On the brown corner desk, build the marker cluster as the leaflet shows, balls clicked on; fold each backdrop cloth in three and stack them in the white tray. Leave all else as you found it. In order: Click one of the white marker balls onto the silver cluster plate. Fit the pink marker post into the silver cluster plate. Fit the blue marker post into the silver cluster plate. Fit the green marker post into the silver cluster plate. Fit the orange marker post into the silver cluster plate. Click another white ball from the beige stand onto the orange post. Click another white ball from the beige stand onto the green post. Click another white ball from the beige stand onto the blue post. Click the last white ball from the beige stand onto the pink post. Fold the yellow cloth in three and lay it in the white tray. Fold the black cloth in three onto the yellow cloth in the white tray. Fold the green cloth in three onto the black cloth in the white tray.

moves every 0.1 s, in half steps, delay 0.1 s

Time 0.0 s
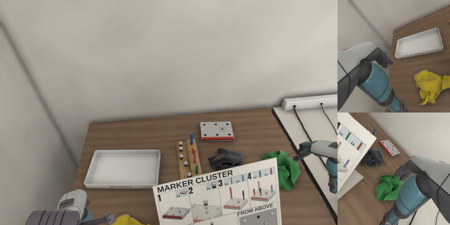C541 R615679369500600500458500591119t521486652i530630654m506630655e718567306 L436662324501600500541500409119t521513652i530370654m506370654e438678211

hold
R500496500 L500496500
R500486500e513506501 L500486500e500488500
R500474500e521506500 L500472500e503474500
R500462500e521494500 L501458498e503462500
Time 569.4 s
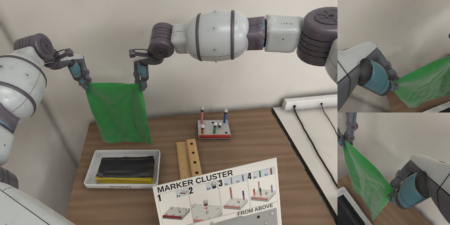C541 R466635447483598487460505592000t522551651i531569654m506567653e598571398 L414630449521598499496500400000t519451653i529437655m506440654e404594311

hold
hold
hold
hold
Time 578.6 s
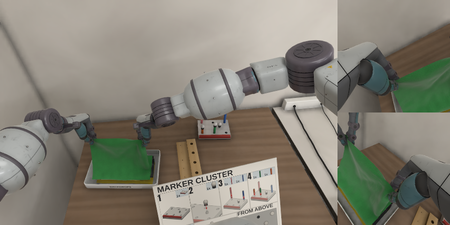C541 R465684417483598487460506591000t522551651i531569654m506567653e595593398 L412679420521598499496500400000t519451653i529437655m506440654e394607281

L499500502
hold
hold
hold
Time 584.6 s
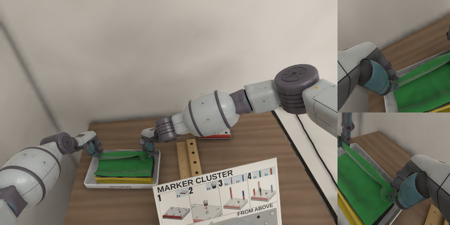C541 R465710422483598487460505592000t522551651i531569654m506567653e591609395 L412706421521598505496506400000t519451653i529437655m506440654e398619285

R500506488 L499508486512500500500
R500506488 L500510484512500500500
R499506490 L500510484510500499500
R499508490 L500512484510500499500
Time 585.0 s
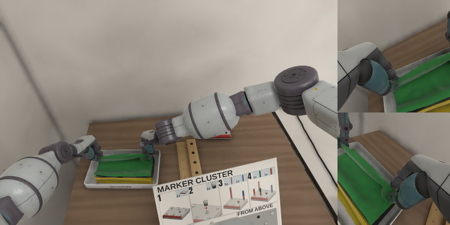C541 R465711421483598487460505592000t522551651i531569654m506567653e591611394 L412707419521597512496513401000t519451653i529437655m506440654e397620279

R499508490 L499512486512500500500
R500506488e497498498 L499512486512500500500
R500506488 L500512484510500499500
R500504493 L498506487507500500500
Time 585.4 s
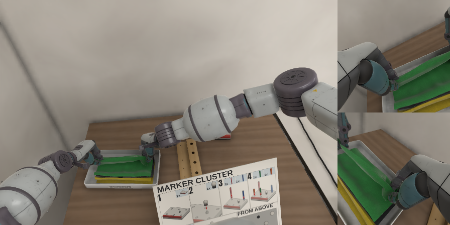C541 R465713418483598487460505592000t522551651i531569654m506567653e591612394 L412710416521596520496521402000t519451653i529437655m506440654e397622274

R501506494 L500508488505500499500
L500504496
R500500500
hold
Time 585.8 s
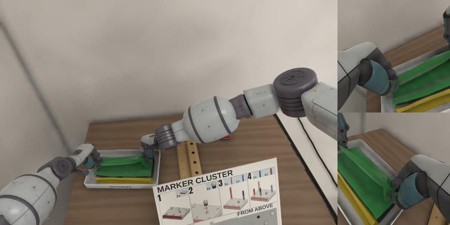C541 R465714417483598487460505592000t522551651i531569654m506567653e591612394 L412711414522594524497526403000t519451653i529437655m506440654e397623271

hold
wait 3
R499498497
R501496494
R501494491 L501502498
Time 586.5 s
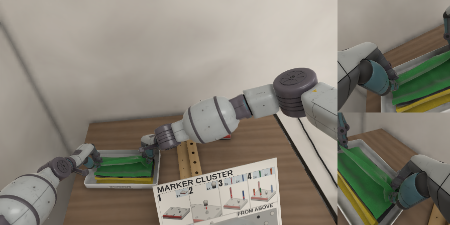C541 R465714417483598487460505592000t522551651i531569654m506567653e590612394 L412711414522594524497526403000t519451653i529437655m506440654e397623271

R500492488 L500504496
R499494486
R501496487 L499502497
R502500485 L499502497
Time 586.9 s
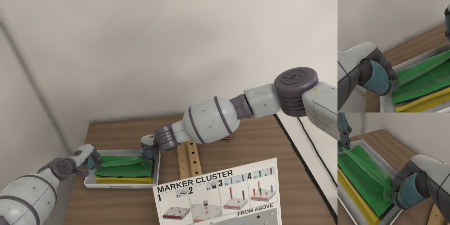C541 R465712415483598487460505592000t522551651i531569654m506567653e591611394 L412712413522594524497526403000t519451653i529437655m506440654e397623270

R502500485 L499504497
R501500487
R500500493 L501502498
hold
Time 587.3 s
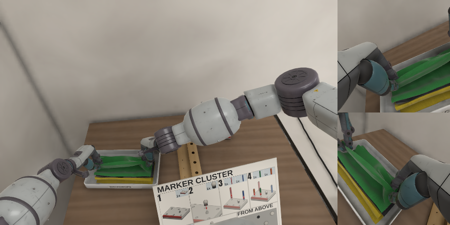C541 R465712411483598487460505592000t522551651i531569654m506567653e592612394 L412713413522594524497526403000t519451653i529437655m506440654e397624270

hold
hold
R501500503 L499498502
R500500507 L500498504
R500498512e498492503 L500496504
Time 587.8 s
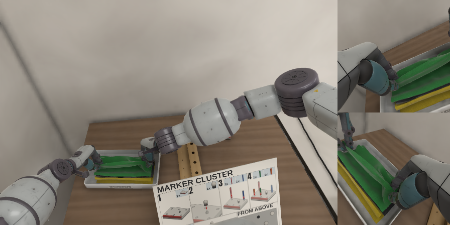C541 R465712411483598487460505592000t522551651i531569654m506567653e592612394 L412713413522594524497526403000t519451653i529437655m506440654e397623270

R501498514e496490502 L501496505
R500498516 L499496506
R499498518 L500494507
R500500516 L500498504
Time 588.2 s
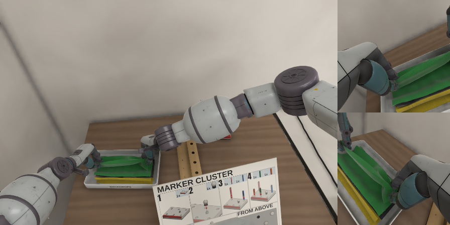C541 R465712414483598487460505592000t522551651i531569654m506567653e591611394 L412711414522594524497526403000t519451653i529437655m506440654e397623271

R502500517 L501496505
R501502519 L499496506
R502504517 L500496507
R500506512 L500498504
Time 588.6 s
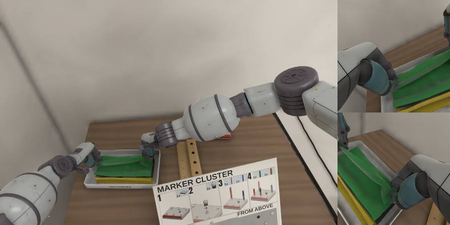C541 R465712418483598487460505592000t522551651i531569654m506567653e591611394 L412711415522594524497526403000t519451653i529437655m506440654e397623272

R501502510 L500496504
hold
hold
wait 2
Rt501513495i498490496m500498499 Lt505479492i500514494m500503497
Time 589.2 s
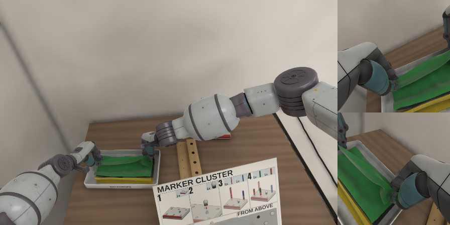C541 R465713419483598487460505592000t522551651i531569654m506567653e591611394 L412710416522594524497526403000t519451653i529437655m506440654e397623272

Rt500500499i499499499m500504501 Lt504494497i500500498m500493499
Rt500488501i499508500m500510501 Lt503508499i500489500m500483501
Rt500486502i500510501m500511502 Lt502513500i500484501m500483501
Rt500487502i500510501m500508501 Lt502515501i500485499m500487501
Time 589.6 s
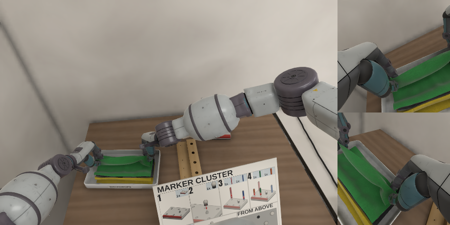C541 R465713419483598487460505592002t522549651i530570654m506572653e591611394 L412710416522594524497526403000t520451652i530433655m506432653e397623272

Rt500494501i500504501 Lt500507501i500493499m500495500
Rt500498500i500501500 Li500499499m500499500
Lt500499500
hold
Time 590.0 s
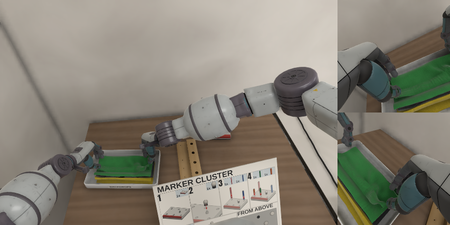C541 R465713419483598487460505592022t522537653i530579655m506580654e591611394 L412710416522594524497526403023t521464653i530420654m506420654e397623272

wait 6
R500496496 L499498495
R499490490 L500494488e493486491
R497484485 L499490478
R499482478e501484505 L501486475
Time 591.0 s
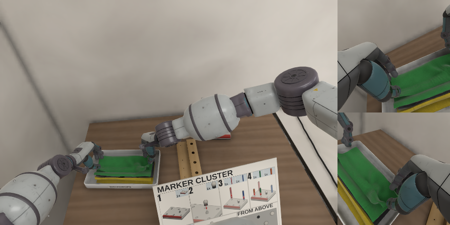C541 R465712419483598487460505592022t522537653i530579655m506580654e591611394 L412710415522594524497526403022t521463653i530420654m506420654e397622271

R499482474 L499486474
R499484474 L500480479
R499484474 L498476483
R499482474 L500476484
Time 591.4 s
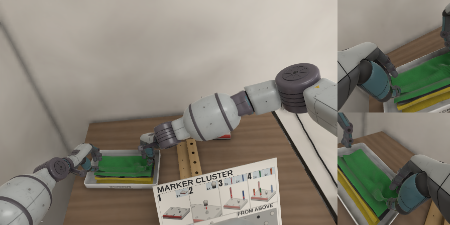C541 R465708413483598487460505592022t522537653i530579655m506580654e592609395 L412707410522594525497526403022t521463653i530420654m506421654e395618267

R499480478 L501476487
R499474486 L500472488
R499470490e502478504 L498470492
R500470493e501474503 L500470496
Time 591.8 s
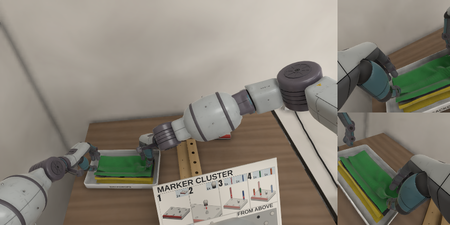C541 R465704409483598487460505592022t522537653i530579655m506580654e593607395 L411701407522594524497526403022t521463653i530420654m506421654e393614263

R500470493e502478504 L501470498
R500472493e502482504 L499472497
R500476493 L502478497
R499480495 L501480498
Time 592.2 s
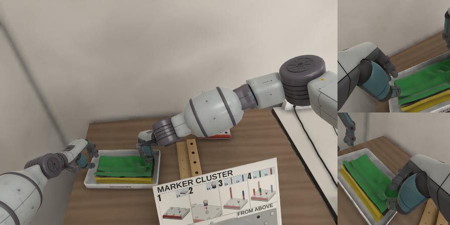C541 R465698408483598487460505592022t522537653i530579655m506580654e593603396 L411695406522595524497526403022t521463653i530420654m506421654e392611261

hold
hold
R499500502
hold
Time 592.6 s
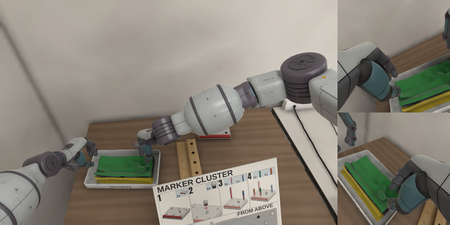C541 R465695407483598487460505592022t522537653i530579655m506580654e594601396 L412693406522594524497526403022t521463653i530420654m506421654e392610261

hold
hold
R501506503t500499500i500501500
R503514506501502498500t500498500i500502500m500502500
R506522510502504497500
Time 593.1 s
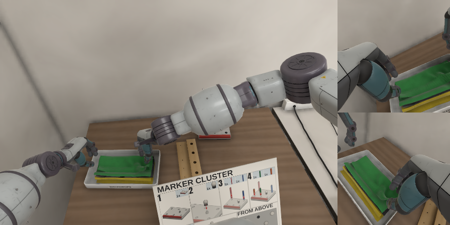C541 R465695407483598487460505592022t522537653i530579655m506580654e593601396 L412693406522594524497526403022t521463653i530420654m506421654e392610261

R506526510502506497500t500498500i500502500
R505530512502506497500t500498500i500502500m500502500e489512496
R506530513500506496500e488510497
R505528515502506497500t500497500i500503500m500503500e489510496
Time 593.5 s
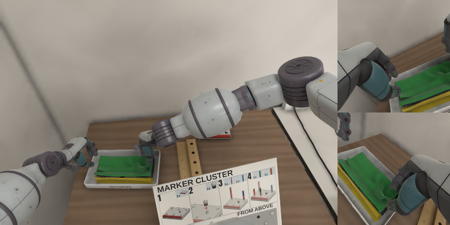C541 R466701409485598489463505593027t521534653i530582655m506582654e592604396 L412693406522594524497526403022t521463653i530420654m506421654e392610261

R506530513502506497500t500498500i500502500m500502500
R505528515502506497500t500497500i500503500m500503500
R506530510500506496500
R503532506502504497500
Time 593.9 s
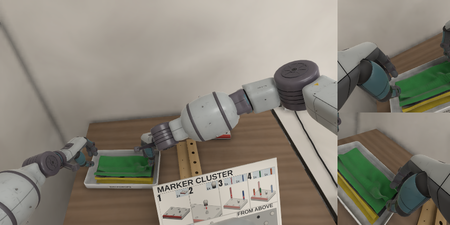C541 R467707412487599490468506594033t521532653i530585655m506585654e590607395 L412693406522594524497526403022t521463653i530420654m506421654e392610261

R502530504
R503534499e493518496
R501532498e493516496
R499526497e493514496
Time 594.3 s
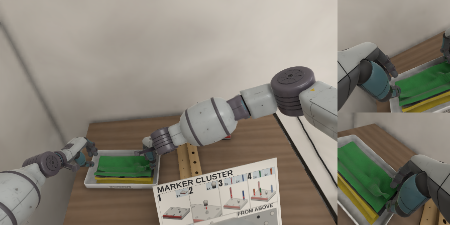C541 R468713413489599491469505595035t521530653i530586655m506586654e588611394 L412693406522594524497526403022t521463653i530420654m506421654e392610261

R499518497i500499500m500499500
R500510493
R498504487m501500500
R499498486t500501500m500499500
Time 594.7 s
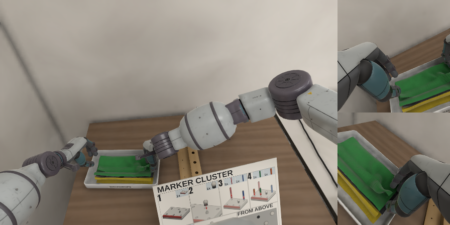C541 R468718413489599491469505595035t521530653i530585655m506586654e587613393 L412693406522594524497526403022t521463653i530420654m506421654e392610261

R499498486i500498500m500498500
R499498486t500502500m500499500
R498496487t501508499i500495499m500498499
R497492489t500502500i500498500m500498500
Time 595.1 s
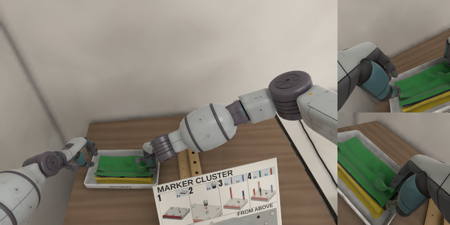C541 R468717410488599491469505595033t521531653i530584655m506584654e587614393 L412693406522594524497526403022t521463653i530420654m506421654e392610261

R497492489t500503500i500497500
Rt500508498i500494498m500496499
Rt500499500i500501500m499500500
Rm500501501
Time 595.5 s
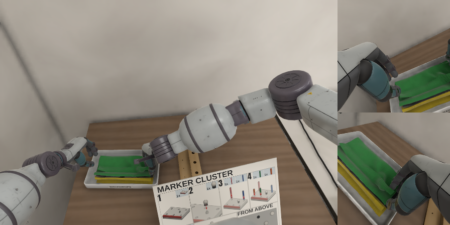C541 R467716408488599491469505595023t522537652i530579654m506582654e587613393 L412693406522594524497526403022t521463653i530420654m506421654e392610261

Rm500502501
hold
hold
hold
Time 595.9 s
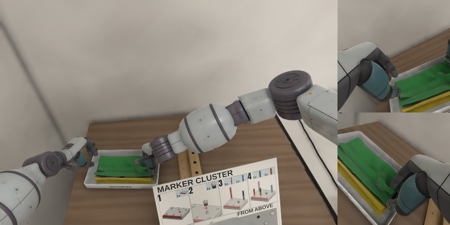C541 R467716408488599491469505595028t522534653i530582654m506583655e587613393 L412693406522594524497526403022t521463653i530420654m506421654e392610261

R501500503
R499502506
R499502509
R499504506
R498504503
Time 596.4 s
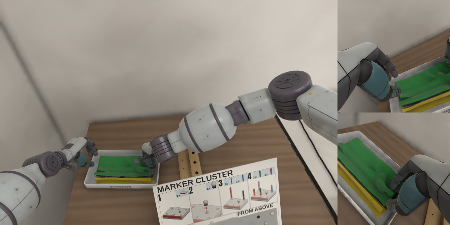C541 R467716409489599491469505595028t522534653i530582654m506583655e587614393 L412693406522594524497526403022t521463653i530420654m506421654e392610261

R498506499t500501501i500499501m500498500e494498499
R496504500t500499500i500501500m500499500
R493502500t500505499i500497499m500497499
R494502499t500502500i500497500m500498500
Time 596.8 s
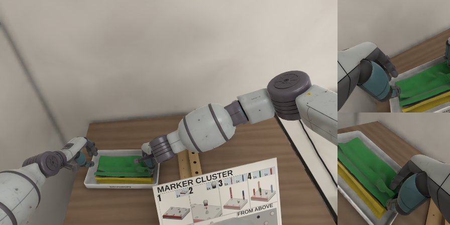C541 R466717409488599491469505595027t521534653i530582655m506581655e586613392 L412693406522594524497526403022t521463653i530420654m506421654e392610261

R494500499t500504500i500494500m500495500
R495500501t500506500i500495500
R495500501t500503500i500495500m500495500
Rt500503500i500496500m500495500
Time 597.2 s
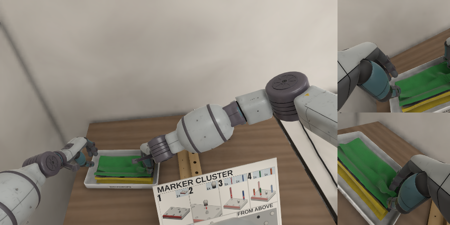C541 R465717409489599491469505595015t522540653i530576654m506576654e585614392 L412693406522594524497526403022t521463653i530420654m506421654e392610261

Rt500502500i500496500m500495500
R500500500t500503500i500496500m500495500
R498500499t500503500i500495500m500495500
Rt500504500i500494500m500495500
